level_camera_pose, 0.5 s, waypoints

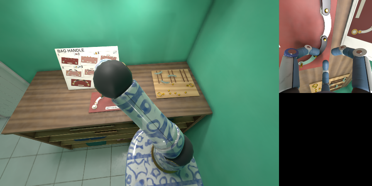R -134 671 482, 7 96 26, 36 -27 89, 35, tips 0 -26 133, 22 13 133, -21 13 133. Base. Head -6 56. Camera 711, 0 82 57, 100 0 0
R467668371507596526536473589035t500500500i500500500m500500500 B500500500 E500500

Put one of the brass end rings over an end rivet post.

R488661369508598517567482572045t500495500i505503500m495503500
